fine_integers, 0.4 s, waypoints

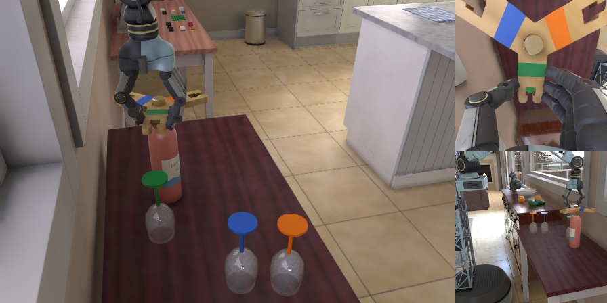R 794 -340 294, -3 1 -100, -100 9 3, 46, tips 0 -35 175, 30 34 178, 0 34 178, -30 34 178. Camera 742 450 695, -12 -83 -54, -99 14 0
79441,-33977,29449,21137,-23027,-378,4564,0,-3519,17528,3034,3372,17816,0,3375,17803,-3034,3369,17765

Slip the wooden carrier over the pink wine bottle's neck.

79402,-33961,25623,21139,-23026,-334,3120,0,-672,16555,3034,1669,17396,0,1778,17410,-3034,1674,17378
